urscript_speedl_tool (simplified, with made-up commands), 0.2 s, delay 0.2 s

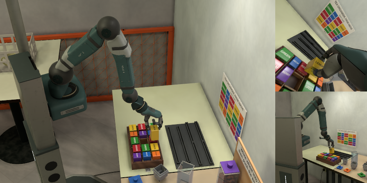R 64 1198 1277, 2 99 -13, 100 -2 4, 22, tips 15 22 125, 15 72 125, 6 45 67. Base. Camera 1356, -1 60 80, 100 2 0

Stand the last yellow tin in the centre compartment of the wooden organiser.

speedl(in_tool([0.006, -0.042, 0.045, 0.01, 0.03, 0.04]), a=5)
rq_move(237)
set_thumb([0.000, 0.000, 0.000])
set_index([0.000, 0.000, 0.000])
set_middle([0.000, 0.000, 0.000])
set_base([0.000, 0.000, 0.00])
